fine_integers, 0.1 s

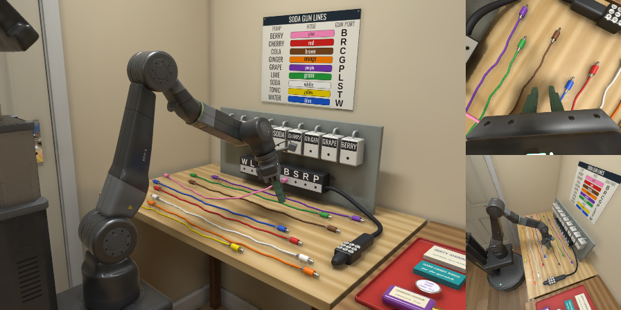R 557 -178 83, 21 -30 -93, -82 -57 0, 22. Base. Camera -368 -861 501, 70 68 -24, 70 -72 1
55666,-17827,8270,25970,-13523,4910,2150,0,0,0

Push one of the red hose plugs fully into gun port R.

53095,-20485,7408,24530,-15451,4555,2150,9,1,0
